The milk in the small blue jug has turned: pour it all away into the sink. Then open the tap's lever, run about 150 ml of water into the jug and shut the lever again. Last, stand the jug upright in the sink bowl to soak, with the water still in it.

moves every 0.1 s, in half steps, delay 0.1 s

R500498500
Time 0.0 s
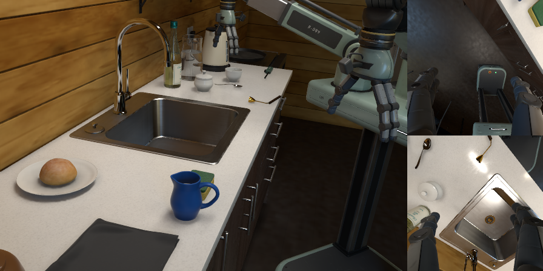C524 R527581652500600500546500411126t500425646i512574647m488574647e549529643 L582572436500600500454500589126t500575645i512426647m488426647e599520452

R500504500 L500504500
R500516500e500518500 L500516500e500518500
R500534498e500536500 L500534500e500536500
R500552498e500552500 L500552500e500554500
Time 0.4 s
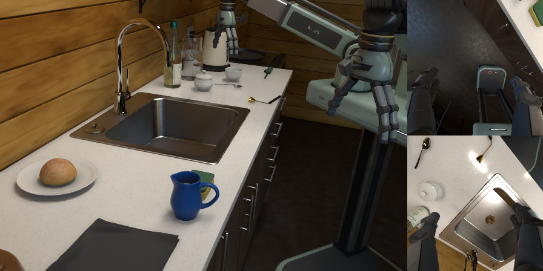C524 R527584652500600500546500411126t500425646i512574647m488574647e549531643 L582574436500600500454500589126t500575645i512426647m488426647e599523452

R500560498e500560498 L500560498e500560500
R500560500e500560500 L500560498e500560500
R500556500e500558500 L500558498e500558500
R500554500e500556500 L500556500e500556500
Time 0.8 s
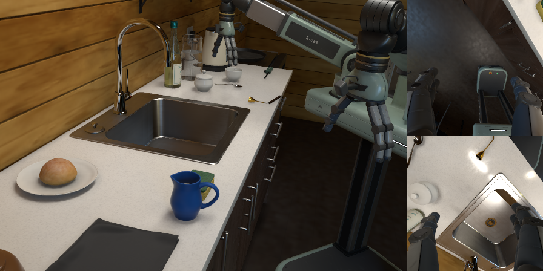C524 R527593652500600500546500411126t500425646i512574647m488574647e549539643 L582583436500600500454500589126t500575645i512426647m488426647e599530452

R500548500e500550500 L500550500e500550500
R500536500e500538500 L500536500e500538500
Re500524500 Le498522498
hold
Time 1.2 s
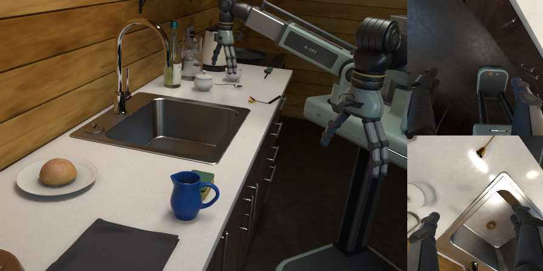C524 R527601652500600500546500411126t500425646i512574647m488574647e549547643 L582591436500600500454500589126t500575645i512426647m488426647e600539452

hold
hold
hold
L489506502499500504500t500491500i500510500m500510500
L473514506499500508500t500488500i500512500m500512500
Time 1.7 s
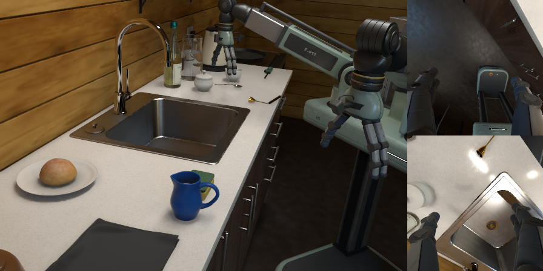C524 R527601652500600500546500411126t500425646i512574647m488574647e549549643 L582592436500600500454500589126t500575645i512426647m488426647e599540452

L447526512495502515500t500489500i500511500m500511500
L422534516494502523500t500499500i500501500m500501500
L403536521493504529500t500489502i500508502m500508502
L391534523493504533500t500500499i500502500m500502500
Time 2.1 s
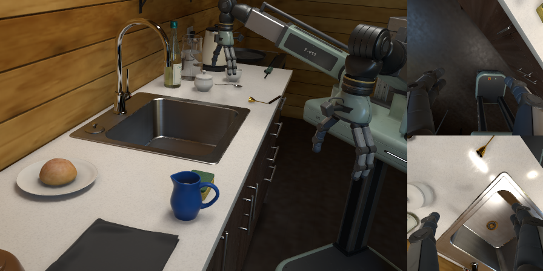C524 R527601652500600500546500411126t500425646i512574647m488574647e549549643 L573596438491600498455498589110t500564646i512437647m488437647e596545456

L384524526490504535500t500499499
L382514525490504535500t500499500i500502500m500502500
L380508527490504535500t500484502i500511501m500511501
L380508527492504535500t500496501i500502500m500502500
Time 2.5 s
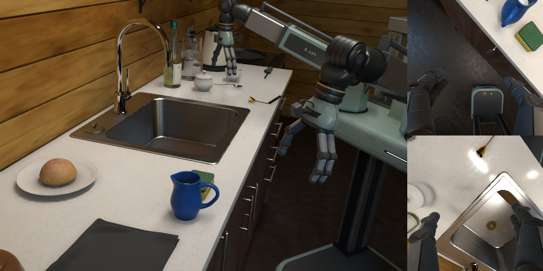C524 R527601652500600500546500411126t500425646i512574647m488574647e549549643 L553600442472596493458494590102t500560646i512442647m488442647e588550461

L382514527492502535500t500504499i500496499m500496499
L384522528492502535500t500509498
L386530528492502535500
L392538527491504533500
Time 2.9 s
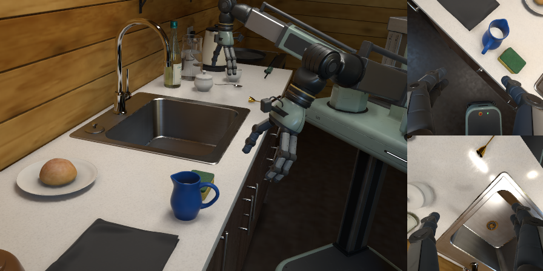C524 R527601652500600500546500411126t500425646i512574647m488574647e549549643 L533603447454588489461491591102t500560646i512441647m488441647e580557467

L407538523491504529500
L424536520494502523500
L445528513495502517500
L464518508498500512500
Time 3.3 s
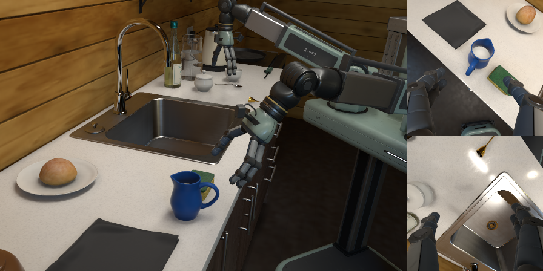C524 R527601652500600500546500411126t500425646i512574647m488574647e549549643 L518608450442580487464489593104t500561646i512440647m488440647e575564470

L481510505
hold
hold
hold
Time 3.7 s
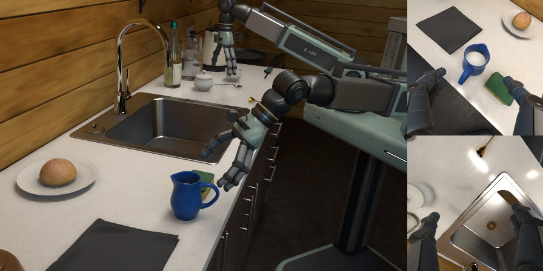C524 R527601652500600500546500411126t500425646i512574647m488574647e549549643 L513611451438577486464488593104t500561646i512440647m488440647e573567471

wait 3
L502498498
hold
hold
L500498498
hold
hold
L493510495t500494500i500504500m500504500
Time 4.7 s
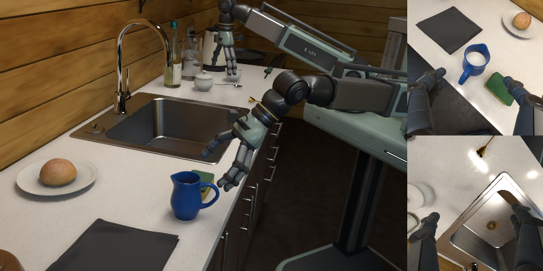C524 R527601652500600500546500411126t500425646i512574647m488574647e549549643 L513611451438577486464488593104t500561646i512440647m488440647e573568471

L483522491
L469542489500502500500i500504500m500504500
L458554487i500504500m500504500
L450562486i500504500m500504500
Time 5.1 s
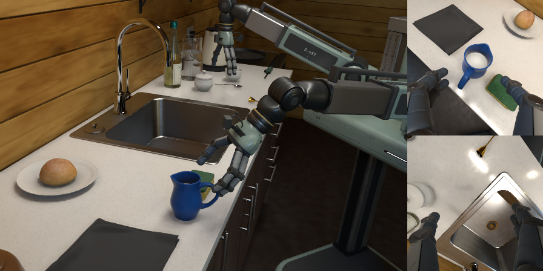C524 R527601652500600500546500411126t500425646i512574647m488574647e549549643 L510615450438577486465488593095t500555646i512444647m488444647e571570470

L448564485t500504500i500505500m500505500
L451558488i500505500m500505500
L459550491i500505500m500505500
L471538493i500505500m500505500
